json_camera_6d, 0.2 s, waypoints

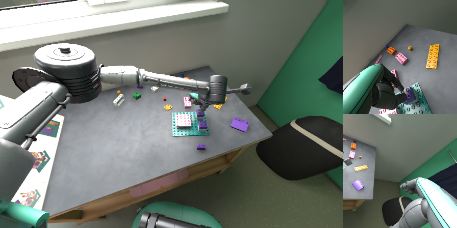R 400 -44 177, 4 61 79, 20 -78 59, 96, tips 15 -12 123, 21 106 124, 4 106 125, -13 107 122, -28 104 102. L 130 -26 566, 4 61 79, 11 78 -61, 0, tips 15 -38 125, 16 -58 126, 6 -44 74, -10 -40 66, -22 -39 59. Base. Head 12 40. Camera 508, -5 -61 -79
{"right": {"position": [0.400, -0.044, 0.177], "rotation": [-0.978, -0.136, 0.160, 0.205, -0.777, 0.595], "gripper": 0.096, "thumb": [0.015, -0.012, 0.123], "index": [0.021, 0.106, 0.124], "middle": [0.004, 0.106, 0.125], "ring": [-0.013, 0.107, 0.122], "little": [-0.028, 0.104, 0.102]}, "left": {"position": [0.130, -0.026, 0.566], "rotation": [0.994, -0.107, 0.034, 0.105, 0.784, -0.612], "gripper": 0.000, "thumb": [0.015, -0.038, 0.125], "index": [0.016, -0.058, 0.126], "middle": [0.006, -0.044, 0.074], "ring": [-0.010, -0.040, 0.066], "little": [-0.022, -0.039, 0.059]}, "base": [0.000, 0.000, 0.000], "head": [0.210, 0.697]}

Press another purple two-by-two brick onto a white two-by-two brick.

{"right": {"position": [0.399, -0.044, 0.177], "rotation": [-0.978, -0.135, 0.160, 0.205, -0.779, 0.593], "gripper": 0.096, "thumb": [0.015, -0.012, 0.123], "index": [0.021, 0.106, 0.124], "middle": [0.004, 0.106, 0.125], "ring": [-0.013, 0.107, 0.122], "little": [-0.028, 0.104, 0.102]}, "left": {"position": [0.130, -0.025, 0.568], "rotation": [0.994, -0.108, 0.028, 0.103, 0.781, -0.617], "gripper": 0.000, "thumb": [0.015, -0.048, 0.123], "index": [0.018, -0.048, 0.124], "middle": [0.006, -0.044, 0.074], "ring": [-0.010, -0.041, 0.066], "little": [-0.021, -0.039, 0.058]}, "base": [-0.001, 0.000, 0.001], "head": [0.210, 0.697]}
